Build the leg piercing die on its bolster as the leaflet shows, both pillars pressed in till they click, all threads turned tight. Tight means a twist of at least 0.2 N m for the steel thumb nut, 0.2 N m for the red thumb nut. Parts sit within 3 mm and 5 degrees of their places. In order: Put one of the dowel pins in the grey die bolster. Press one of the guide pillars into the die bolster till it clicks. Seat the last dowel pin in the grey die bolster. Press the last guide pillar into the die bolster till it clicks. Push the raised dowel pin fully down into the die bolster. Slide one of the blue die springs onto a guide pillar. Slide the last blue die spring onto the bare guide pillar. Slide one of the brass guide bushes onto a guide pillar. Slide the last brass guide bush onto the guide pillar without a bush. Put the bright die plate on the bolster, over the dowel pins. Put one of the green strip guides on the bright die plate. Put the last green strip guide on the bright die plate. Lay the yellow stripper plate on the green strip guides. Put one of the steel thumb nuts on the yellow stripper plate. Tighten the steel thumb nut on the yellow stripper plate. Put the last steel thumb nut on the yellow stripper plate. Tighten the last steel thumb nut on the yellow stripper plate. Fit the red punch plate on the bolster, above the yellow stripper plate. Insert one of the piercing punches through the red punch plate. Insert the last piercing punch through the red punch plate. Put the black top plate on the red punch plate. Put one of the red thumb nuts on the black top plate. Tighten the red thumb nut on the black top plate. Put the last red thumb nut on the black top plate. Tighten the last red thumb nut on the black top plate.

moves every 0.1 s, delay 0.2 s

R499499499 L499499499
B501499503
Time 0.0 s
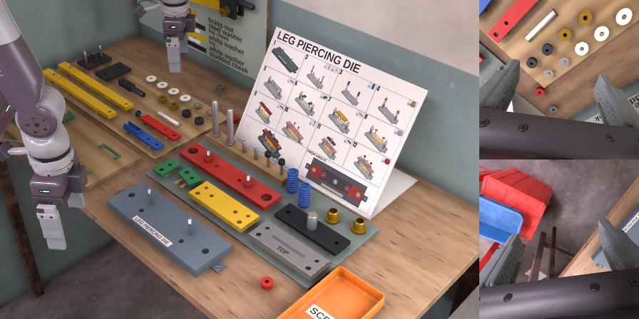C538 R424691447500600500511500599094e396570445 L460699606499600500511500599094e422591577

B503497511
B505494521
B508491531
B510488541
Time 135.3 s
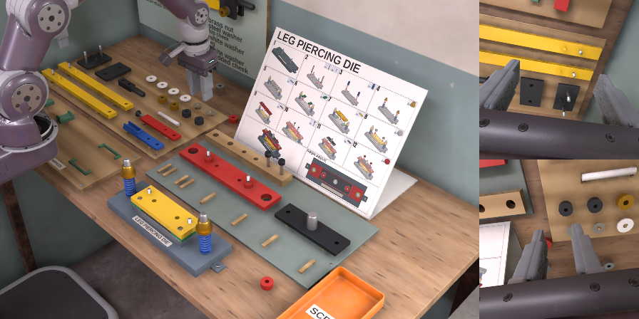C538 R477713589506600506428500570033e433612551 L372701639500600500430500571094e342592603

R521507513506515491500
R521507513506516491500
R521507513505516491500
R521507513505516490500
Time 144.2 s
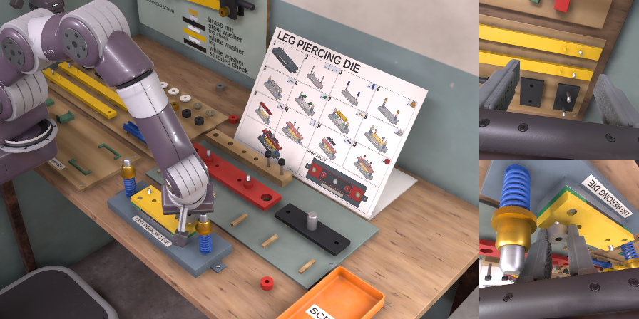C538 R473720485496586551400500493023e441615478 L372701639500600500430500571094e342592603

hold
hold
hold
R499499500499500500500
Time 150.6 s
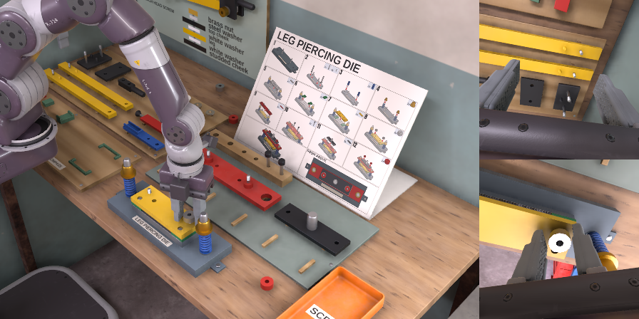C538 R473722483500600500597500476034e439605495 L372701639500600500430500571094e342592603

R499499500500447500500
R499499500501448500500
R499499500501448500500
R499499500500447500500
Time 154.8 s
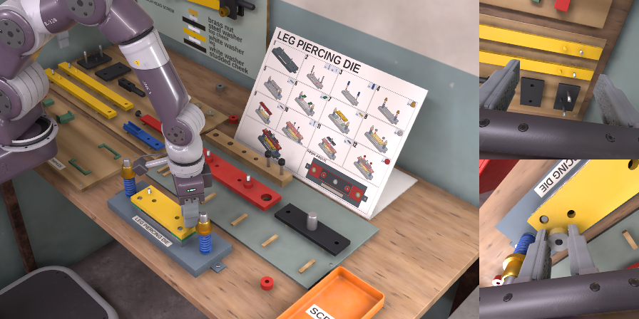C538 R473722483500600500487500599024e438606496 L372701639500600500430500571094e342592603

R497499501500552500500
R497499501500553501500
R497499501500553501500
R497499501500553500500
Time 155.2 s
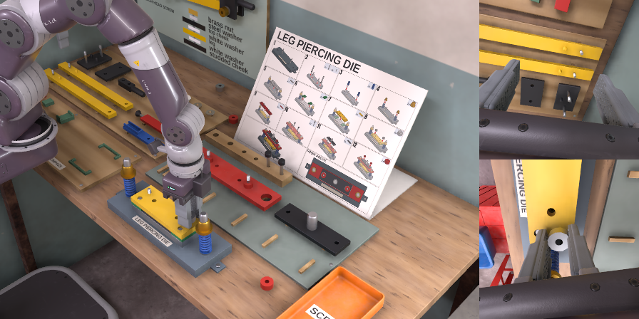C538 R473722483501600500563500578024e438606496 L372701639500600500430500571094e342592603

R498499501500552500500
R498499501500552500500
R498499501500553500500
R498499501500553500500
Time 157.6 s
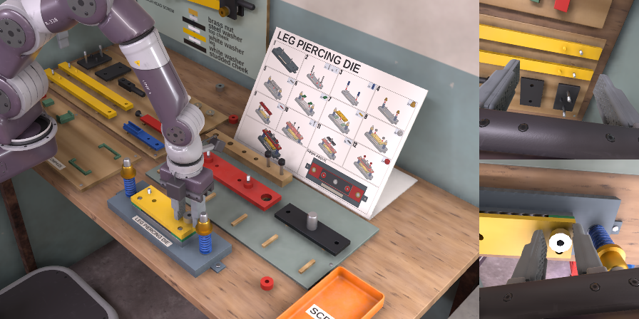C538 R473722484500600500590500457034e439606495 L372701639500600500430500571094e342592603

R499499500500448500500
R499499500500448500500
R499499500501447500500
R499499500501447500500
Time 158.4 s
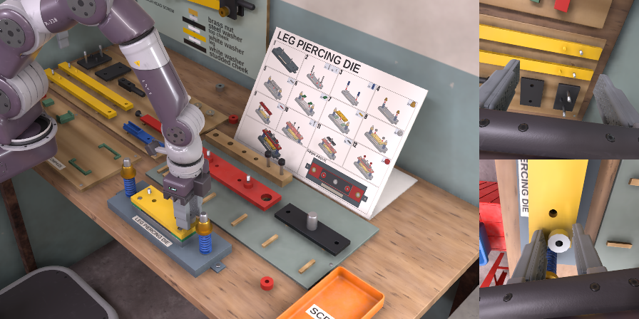C538 R473722483500600500539500592034e439606495 L372701639500600500430500571094e342592603

R499499500500447500500
R499499500500448500500
R499499500501448500500
R499499500501447500500
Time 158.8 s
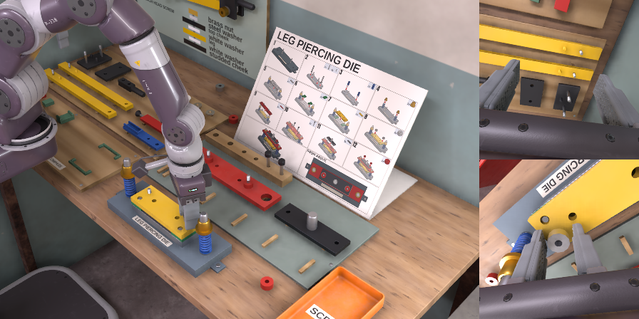C538 R473722483500600500460500592034e439606496 L372701639500600500430500571094e342592603

R499499500500447499500
R499499500500448499500
R498499500500448500500
R498499500500447500500
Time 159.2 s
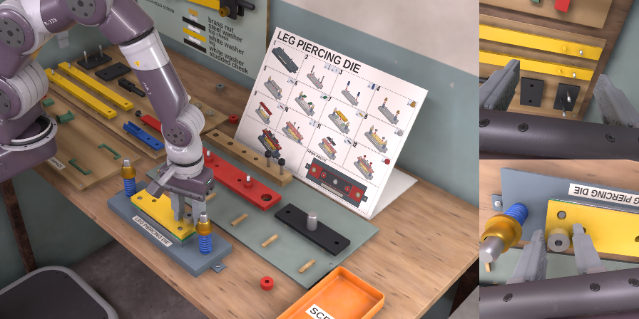C538 R473722483500600500406500535034e439606495 L372701639500600500430500571094e342592603

R499499500500447500500
R499499500500448500500
R499499500500448500500
R499499500500451500500
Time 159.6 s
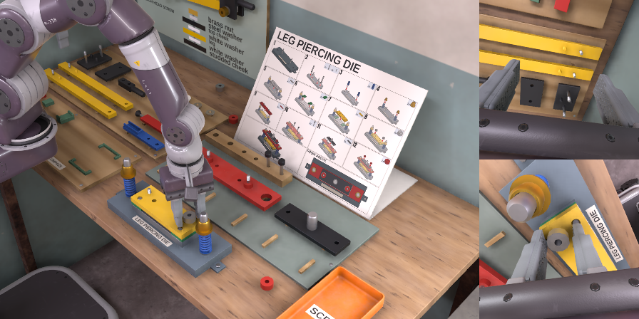C538 R473722483500600500410500456034e439606495 L372701639500600500430500571094e342592603

R499499500501469500500
hold
R499499500500499499500
hold
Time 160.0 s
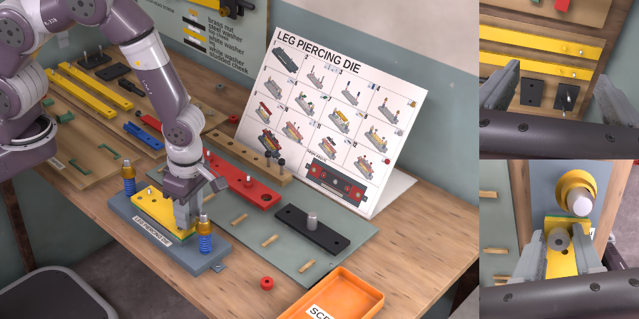C538 R473722483499600500448500414034e439606495 L372701639500600500430500571094e342592603

hold
R499499500500512500466
R499499500500525500500
R499499500500538500500
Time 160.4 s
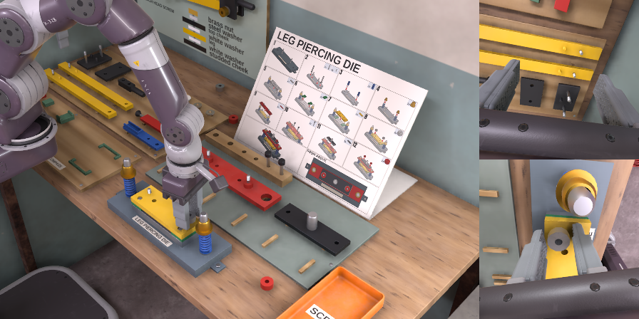C538 R473722483500600500446500416032e438606495 L372701639500600500430500571094e342592603

R499499500500548500500
R499499500500552500500
R499499500500553500500
R498499500500553500500
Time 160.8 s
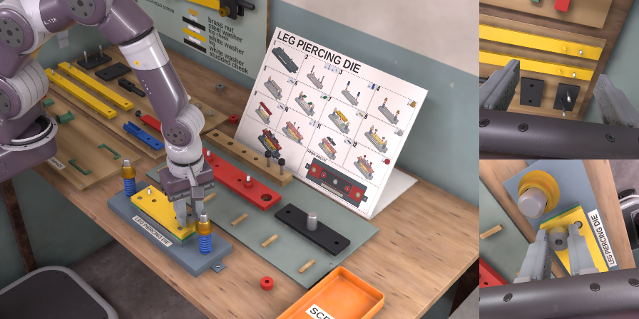C538 R473722484500600500407500463024e439606495 L372701639500600500430500571094e342592603

R498499500500552500500
R498499500500552501500
R498499500500553501500
R498499500500553500500
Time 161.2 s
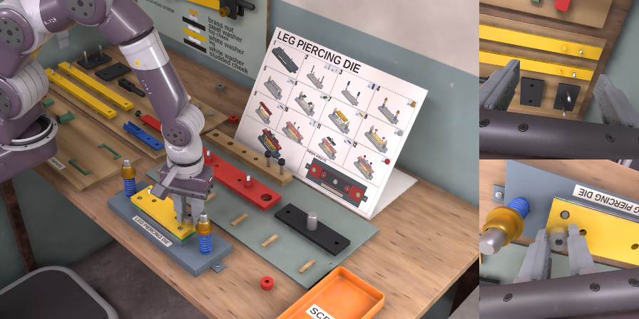C538 R473722484501600500409500542024e438606496 L372701639500600500430500571094e342592603

R497499500500553500500
R497499500500552501500
R497499500500552501500
R497499500500553501500
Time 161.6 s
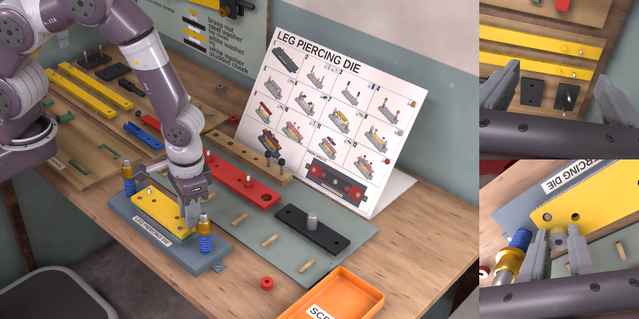C538 R473722483501600500467500595024e438606496 L372701639500600500430500571094e342592603

R497499501500553500500
R497499501500553500500
R497499501500553501500
R497499501500552501500
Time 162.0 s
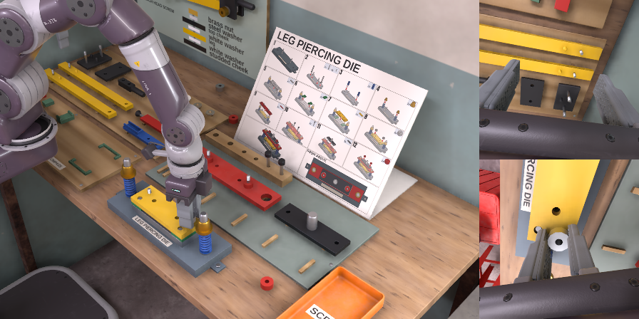C538 R473722483501600500546500589024e438606495 L372701639500600500430500571094e342592603

R497499501500552500500
R497499501500553500500
R498499502500553500500
R498499502500553500500
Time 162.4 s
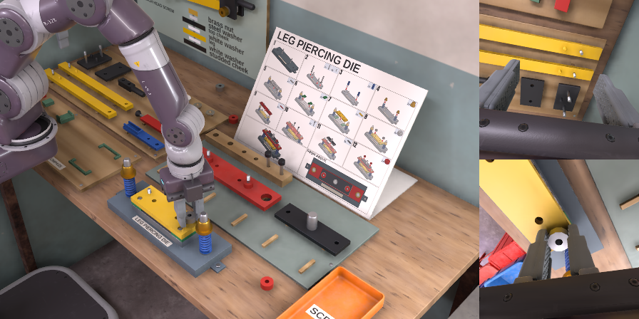C538 R473722483501600500596500529024e438606495 L372701639500600500430500571094e342592603

R498499502500553500500
R498499502500552500500
R498499502500552500500
R499499501500553500500
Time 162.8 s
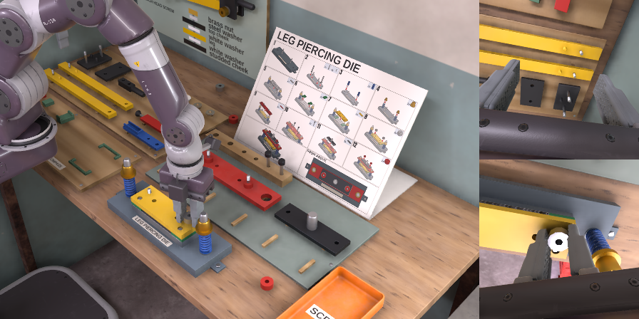C538 R473723483500600500587500450024e438606496 L372701639500600500430500571094e342592603

R499499501500553500500
R499499501500553500500
R499499501500549500500
R499499501500530500500
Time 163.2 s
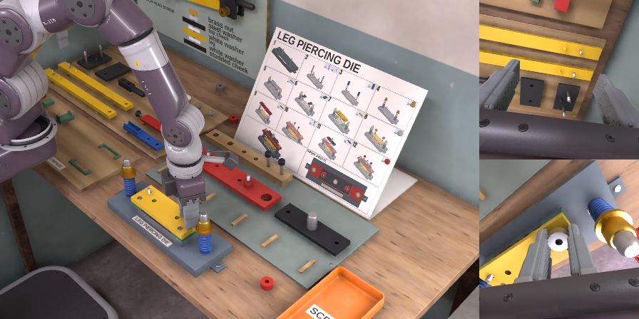C538 R473723483500600500524500403024e438606496 L372701639500600500430500571094e342592603

R499499501500510500500
hold
hold
R499499501500488500510
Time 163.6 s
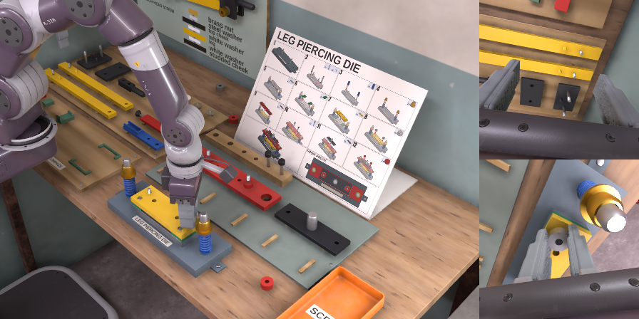C538 R473723483500600500487500401024e438606496 L372701639500600500430500571094e342592603

R499499501500475500500
R499499501500462500500
R499499500500452500500
R499499500500448500500
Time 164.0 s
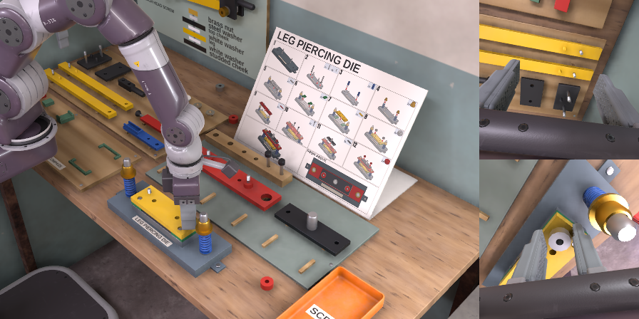C538 R473723484500600500513500401034e438606496 L372701639500600500430500571094e342592603

R499499500501448500500
R499499500501448500500
R499499500500447500500
R499499500500447500500
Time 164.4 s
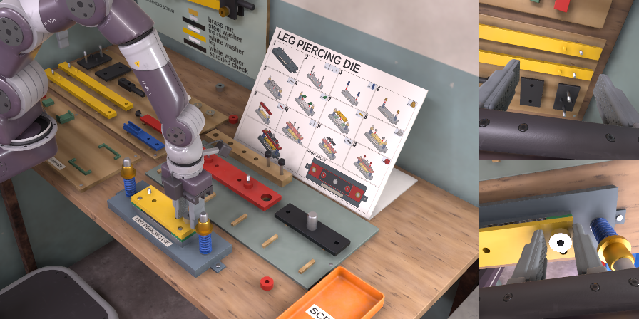C538 R473723484500600500579500439034e438606496 L372701639500600500430500571094e342592603

R499499500501447500500
R499499500501448500500
R499499500500448500500
R499499500500447499500
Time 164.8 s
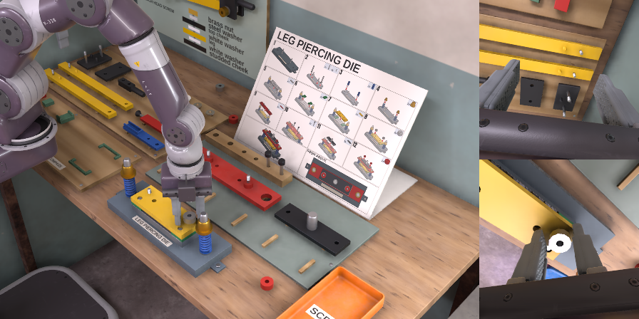C538 R473723484500600500599500516034e438606496 L372701639500600500430500571094e342592603

R499499500500447500500
R499499500500448500500
R499499500500448500500
R499499500500448500500
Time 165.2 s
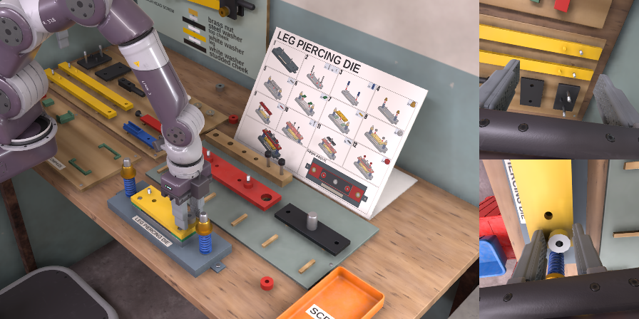C538 R473723483500600500557500582034e438606496 L372701639500600500430500571094e342592603

R499499500501447500500
R499499500501447500500
R499499500500448500500
R499499500500448500500
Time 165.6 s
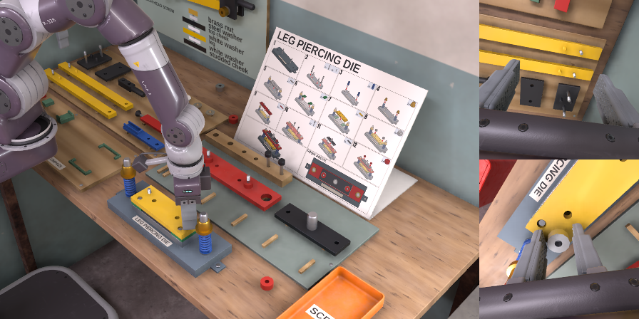C538 R473723483500600501480499598034e438606496 L372701639500600500430500571094e342592603

R499499500500447500500
R499499500500447499500
R499499500500448499500
R499499500500448500500
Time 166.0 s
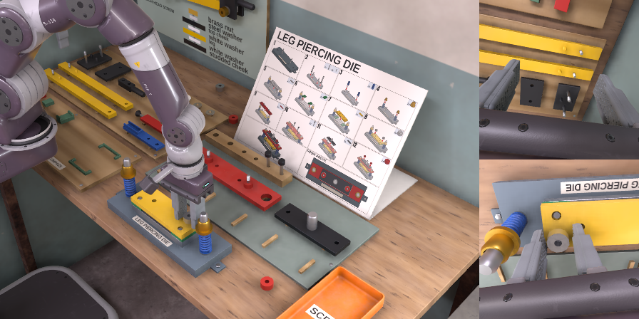C538 R473723483500600500415500553034e438606496 L372701639500600500430500571094e342592603

R499499500500447500500
R499499500500447500500
R499498500500448500500
R499498500501448500500
